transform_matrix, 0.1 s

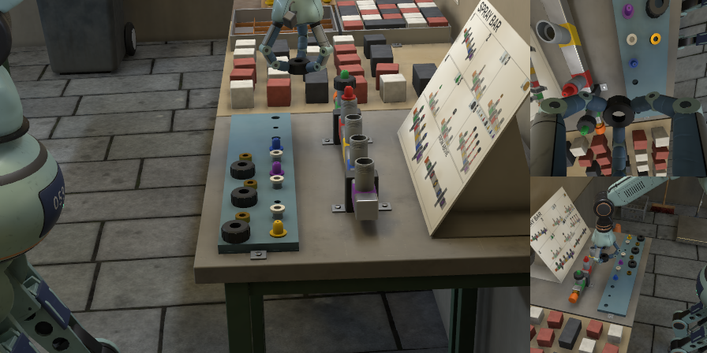R 506 133 157, 0 1 -100, -76 65 1, 37, tips 0 -26 132, 23 13 131, -23 14 131. Base. Camera 447 -1407 647, -1 91 -41, 100 -1 -4
matrix: -0.653 -0.758 -0.002 0.506 -0.758 0.653 0.008 0.133 -0.004 0.007 -1.000 0.157; gripper: 0.037; thumb: 0.000 -0.026 0.132; index: 0.023 0.013 0.131; middle: -0.023 0.014 0.131
base: 0.000 0.000 0.000

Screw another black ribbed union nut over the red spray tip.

matrix: -0.530 -0.848 0.008 0.547 -0.848 0.530 0.003 0.121 -0.006 -0.005 -1.000 0.157; gripper: 0.022; thumb: 0.000 -0.019 0.129; index: 0.013 0.007 0.126; middle: -0.012 0.007 0.126
